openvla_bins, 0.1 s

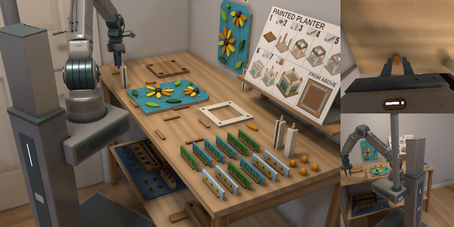R -268 -250 1904, 1 88 48, 49 41 -77, 29. Base. Camera 739, -1 -88 -48

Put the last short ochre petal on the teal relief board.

128 129 129 128 128 128 66 128 128 128
